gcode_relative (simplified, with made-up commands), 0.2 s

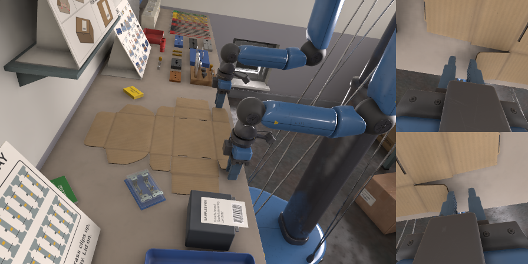R 351 -213 36, 0 -1 -100, -1 -100 1, 24. L 354 196 37, 0 1 -100, -1 -100 -1, 24. Base. Camera 575 788 623, -13 -79 -59, -99 4 15

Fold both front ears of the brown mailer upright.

T1 G91 G1 X-0.1 Y7.9 Z14.0 A0.0 B0.0 C0.0 S26.2
T2 G91 G1 X-0.5 Y-7.2 Z14.2 A0.0 B0.0 C0.0 S25.9
